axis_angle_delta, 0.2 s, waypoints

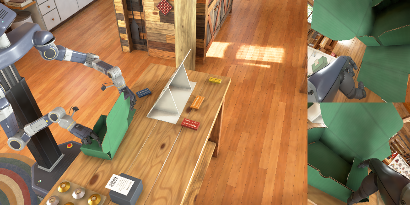R 536 -115 75, 25 -8 -97, 97 10 24, 96, tips 15 -12 123, 24 98 126, 7 107 125, -10 40 66, -22 39 59. L 565 242 36, 4 13 -99, -84 54 4, 25, tips 16 -19 106, 16 -75 107, 6 -44 74, -10 -40 66, -21 -39 60. Base. Camera 1314 -792 1169, -36 66 -66, 91 41 -9

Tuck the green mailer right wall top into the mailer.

right position: -0.4 0.2 -1.6; rotation: 0.11 0.98 0.16 4.0; gripper: 8.6; thumb: 0.0 0.1 0.1; index: 0.0 -0.2 0.0; middle: 0.2 -1.5 0.2; ring: 0.0 0.1 0.1; little: 0.1 0.0 0.1
left position: 1.7 0.1 -0.1; rotation: -0.10 0.60 0.79 14.0; gripper: 2.5; thumb: 0.0 -0.1 0.0; index: 0.0 0.0 0.0; middle: 0.0 0.0 0.0; ring: 0.0 0.1 0.1; little: 0.0 0.0 0.0
base: 0.0 0.0 0.0
